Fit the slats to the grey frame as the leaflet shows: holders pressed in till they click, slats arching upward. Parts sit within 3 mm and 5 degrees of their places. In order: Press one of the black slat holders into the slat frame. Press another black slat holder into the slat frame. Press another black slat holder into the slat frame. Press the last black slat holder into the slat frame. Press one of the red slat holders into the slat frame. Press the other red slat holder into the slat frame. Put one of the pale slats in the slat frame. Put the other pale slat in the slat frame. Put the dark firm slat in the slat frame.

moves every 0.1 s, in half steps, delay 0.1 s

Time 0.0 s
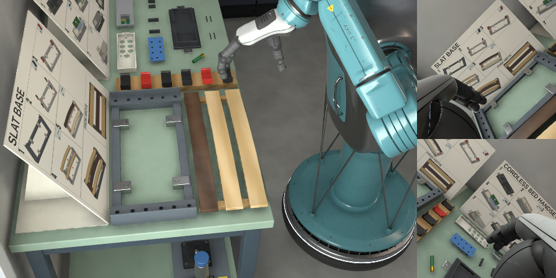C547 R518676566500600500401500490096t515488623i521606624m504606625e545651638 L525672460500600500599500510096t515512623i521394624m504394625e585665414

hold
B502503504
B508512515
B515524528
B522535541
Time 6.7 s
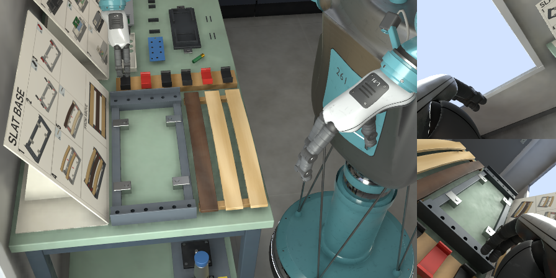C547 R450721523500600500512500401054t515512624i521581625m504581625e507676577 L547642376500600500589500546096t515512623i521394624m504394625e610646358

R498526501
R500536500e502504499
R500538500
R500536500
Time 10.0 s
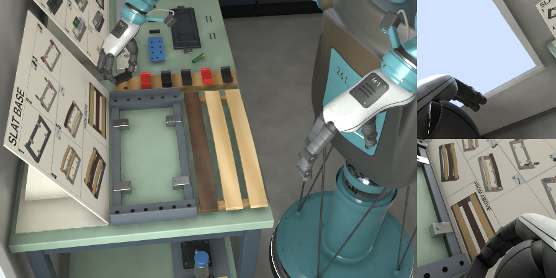C547 R450719510500600500417500444041t515520624i520576625m504576625e511673583 L548642376500600500589500546096t515512623i521394624m504394625e611646358

R499500475501562502500
R500500479500554500500
R499500484500538500500
R500500492500520500500
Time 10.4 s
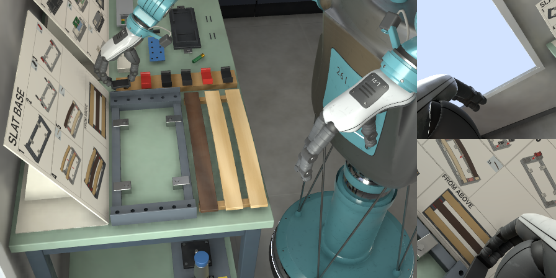C547 R450719505500600500402500482041t515520624i520576625m504576625e506676575 L547642376500600500589500546096t515512623i521394624m504394625e611646358

R501500498500508500500
R500500500
hold
Rt502541484m500484495
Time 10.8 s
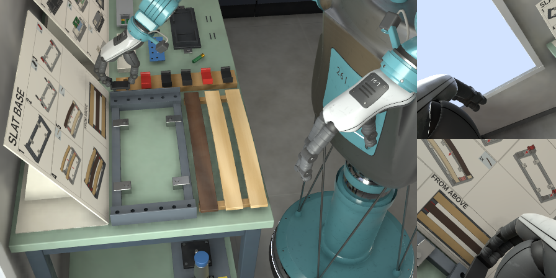C547 R449719505500600500401500488041t515520624i520576625m504576625e506676574 L547642376500600500589500546096t515512623i521394624m504394625e611646358

R500502500
R500514500500496500500
R498528501500494500500
R498534501
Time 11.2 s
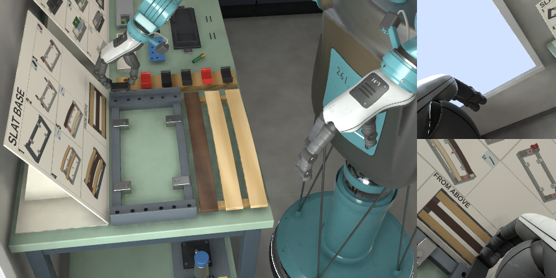C547 R449722505500600500401500486041t514520624i520576625m504576625e506677575 L548642376500600500589500546096t515512623i521394624m504394625e611646358

R500532500
R500524500
R500520500
R500516500
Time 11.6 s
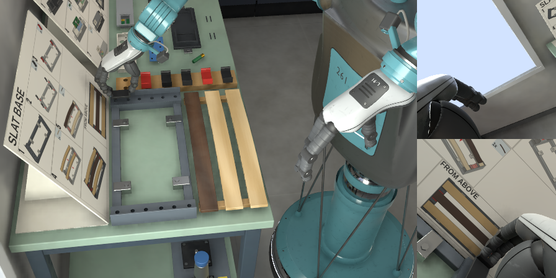C547 R449727505500600500401500485041t514520624i520576625m504576625e507679575 L547642376500600500589500546096t515512623i521394624m504394625e611646358

R500512500
R500512500
R500514500
hold
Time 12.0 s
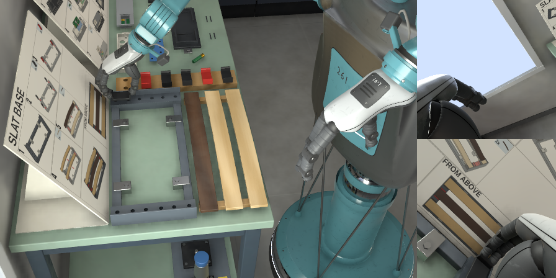C547 R449728504499600500401499485041t513519624i520576625m503576625e507679574 L548642376500600500589500546096t515512623i521394624m504394625e611646358

R501514502
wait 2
R501502502e499492502
R501494502
R499488502
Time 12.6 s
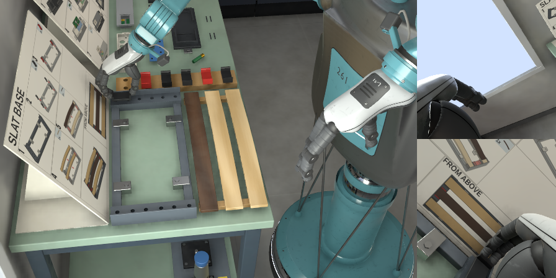C547 R449728505500600500401500485041t514519624i519576625m503576625e506678575 L547642376500600500589500546096t515512623i521394624m504394625e610646358

R499490504
R501500504
R501510502
R500514500
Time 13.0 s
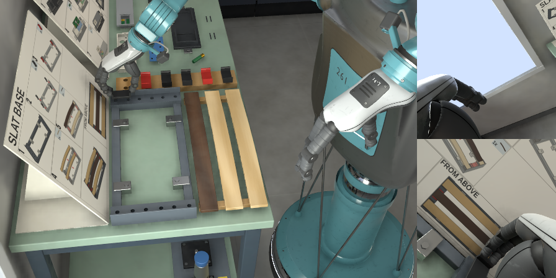C547 R449727505500600500401500485041t513519624i519576625m503576625e507678575 L548642376500600500589500546096t515512623i521394624m504394625e610646358

R500516500
hold
hold
hold
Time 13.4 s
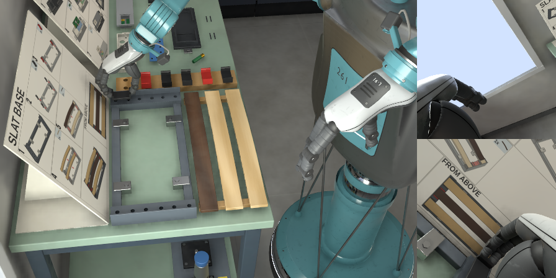C547 R449728505499600500401499485041t513519624i519575625m503576625e507678575 L548642376500600500589500546096t515512623i521394624m504394625e611646358

R499504502
R501496502
R499494498
R500494494
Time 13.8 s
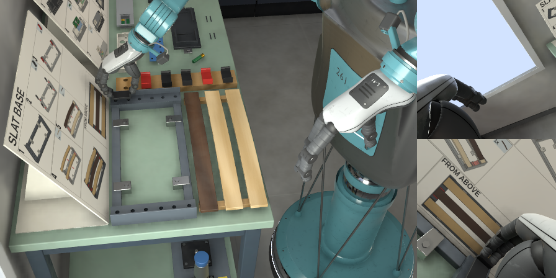C547 R449727505500600500401500485041t513519624i519575625m503576625e507678575 L547642376500600500589500546096t515512623i521394624m504394625e610646358

R500500494t505541485i501472492
R501508496
R500514500
R500516500
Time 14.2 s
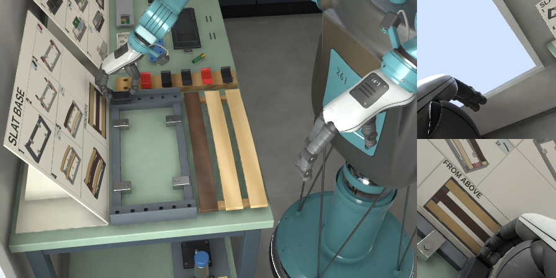C547 R449728504499600500401499485041t513519624i522575625m504576625e506678574 L548642376500600500589500546096t515512623i521394624m504394625e610646358

hold
hold
Rt506542484
hold
hold
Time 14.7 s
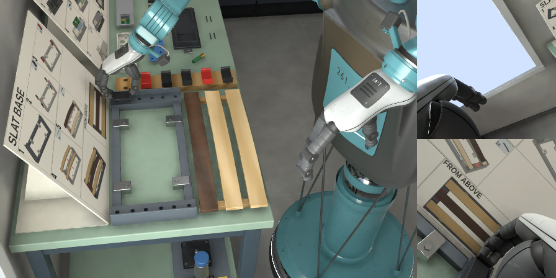C547 R449728504499600500401499485041t513519624i522575625m504576625e506679574 L548642376500600500589500546096t515512623i521394624m504394625e611646358

R500504500
R501496502
R499494502
R497494505
R497500505
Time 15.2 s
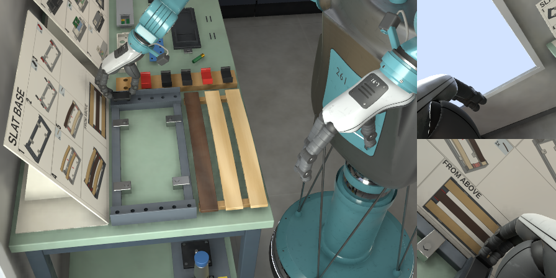C547 R449727504500600500401500485041t514519624i522575625m504576625e506678575 L547642376500600500589500546096t515512623i521394624m504394625e610646358

R499508502
R498514501
R500516500
R500516500t507542484m500485496
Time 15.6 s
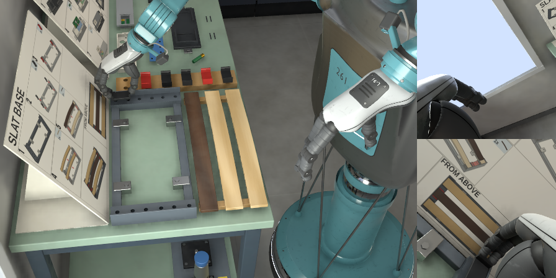C547 R449728505500600500401499485041t514519624i522575625m504576625e507679575 L548642376500600500589500546096t515512623i521394624m504394625e611646358

hold
hold
R501504502
R501496502
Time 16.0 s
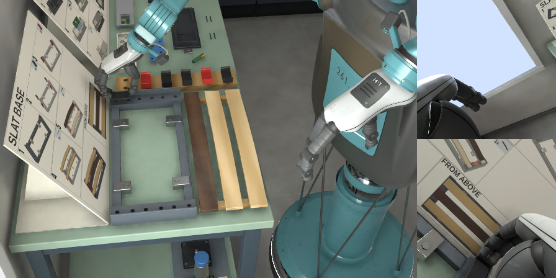C547 R449728505500600500401500485041t514519624i522575625m504576625e507679575 L548642376500600500589500546096t515512623i521394624m504394625e611646358

R504494499
R507494496
R505500496
R502508499
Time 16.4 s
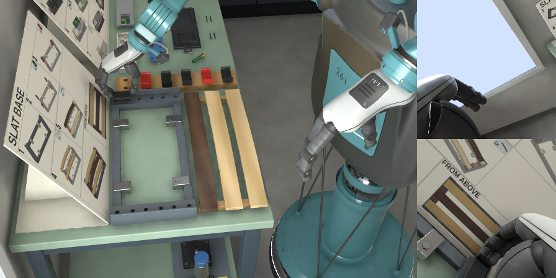C547 R450727505500600500401500485041t516519624i522575625m504575625e507678575 L548642376500600500589500546096t515512623i521394624m504394625e610646358

R500514500
R500516500
hold
R501516502
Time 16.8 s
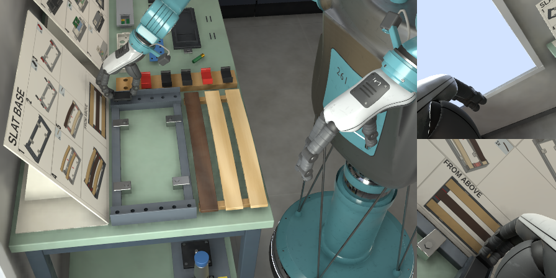C547 R450728504499600500401499485041t516519624i522575625m504575625e507679575 L548642376500600500589500546096t515512623i521394624m504394625e611646358

hold
hold
R501506502
R500496500
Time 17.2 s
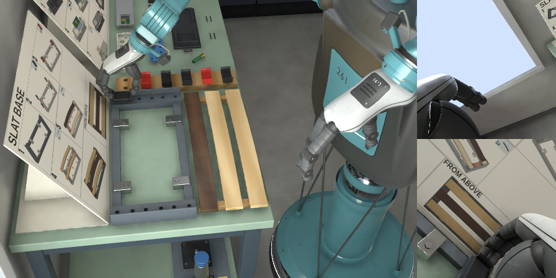C547 R450728504500600500401500485041t516519624i522575625m504575625e507679575 L548642376500600500589500546096t515512623i521394624m504394625e611646358

R496494499
R494494500
R496500499
R498508499
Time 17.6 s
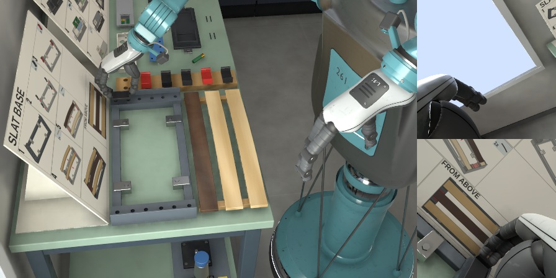C547 R449727504500600500401500485041t516519624i522575625m504575625e506679574 L548642376500600500589500546096t515512623i521394624m504394625e610646358

R500514500
R500516500
hold
R501516502
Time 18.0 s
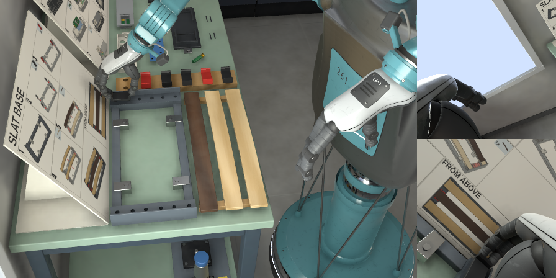C547 R449728504499600500401499485041t516519624i522575625m504575625e506679574 L548642376500600500589500546096t515512623i521394624m504394625e611646358

hold
hold
R501506502
R501496502
R503494503
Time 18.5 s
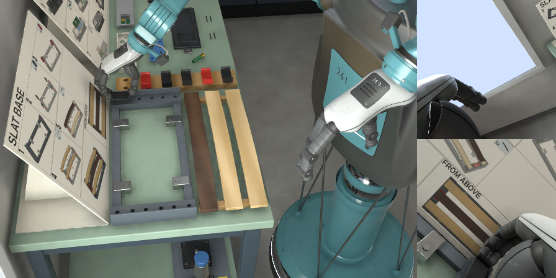C547 R449728504500600500401500485041t516519624i522575625m504575625e506679574 L548642376500600500589500546096t515512623i521394624m504394625e611646358

R505494505e502490508
R505500503
R502508501
R500514500t503542484
